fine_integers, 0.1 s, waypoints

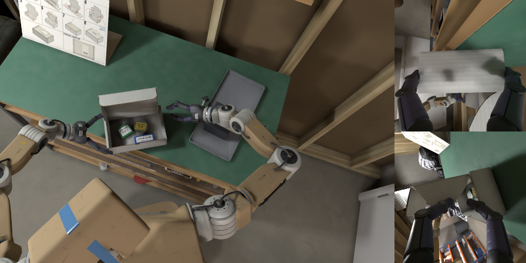R 477 -262 143, 46 78 -42, -39 -25 -89, 25, tips 0 -21 146, 0 20 146. L 486 2 42, -7 -84 -53, 100 -8 0, 126, tips 0 86 138, 0 -82 140. Base. Camera -7 -122 1230, 32 -18 -93, -28 -96 9
47703,-26179,14342,-18735,7317,-2113,2468,0,-2115,14602,0,2012,14637,48582,183,4172,16879,15563,-9316,12610,0,8592,13782,0,-8239,14010,0,0,0

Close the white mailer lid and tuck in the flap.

49622,-26951,17648,-16328,12208,2327,2551,0,-2143,14596,0,2017,14633,48556,260,4174,16898,15526,-9295,12610,0,6187,14685,0,-5243,14907,-6,-7,-4
